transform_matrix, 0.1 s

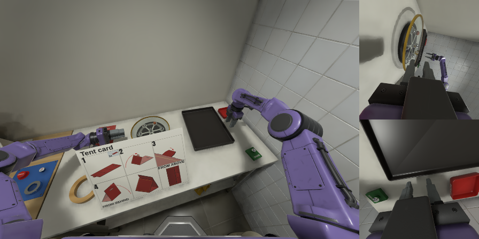R 665 -331 87, 0 0 -100, 97 23 0, 38. L 573 345 98, 44 -87 -23, 11 -21 97, 24. Base. Head 0 46. Camera 131 0 671, 70 0 -72, 0 -100 0
right matrix: -0.231 0.973 -0.001 0.665 0.973 0.231 -0.004 -0.331 -0.004 -0.002 -1.000 0.087; gripper: 0.038
left matrix: 0.894 0.107 0.436 0.573 0.449 -0.207 -0.869 0.345 -0.003 0.973 -0.232 0.098; gripper: 0.024
base: 0.000 0.000 0.000
head: 0.002 0.801

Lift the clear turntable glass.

right matrix: -0.231 0.973 -0.001 0.665 0.973 0.231 -0.003 -0.331 -0.003 -0.002 -1.000 0.087
left matrix: 0.896 0.105 0.432 0.577 0.445 -0.209 -0.871 0.336 -0.001 0.972 -0.234 0.057
head: 0.000 0.798
